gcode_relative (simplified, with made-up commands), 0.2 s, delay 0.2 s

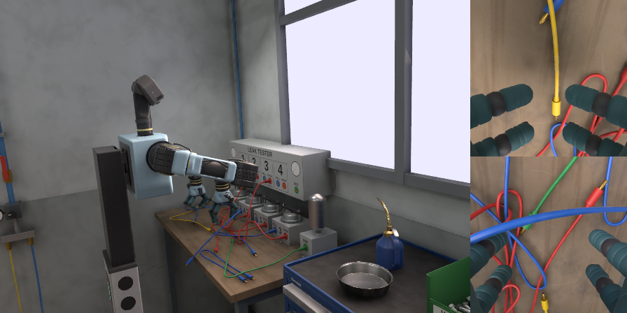R 354 -34 125, -1 -1 -100, -100 -7 1, 71, tips 19 -44 130, 19 43 131, -19 45 131, -19 -44 131. L 326 232 102, 0 0 -100, 99 15 0, 23, tips 19 20 109, 19 -19 109, -19 -20 109, -19 20 109. Base. Camera -250 -1458 674, 42 89 -17, 89 -44 -7

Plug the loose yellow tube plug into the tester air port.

T1 G91 G1 X1.1 Y0.1 Z-0.4 A0.0 B0.0 C0.0 S71.2
T1 M100 (thumb) -0.1 0.0 1.1
T2 G91 G1 X1.1 Y0.1 Z-0.4 A0.0 B0.0 C0.0 S23.1
M100 (base) 16.5 3.1 -0.2
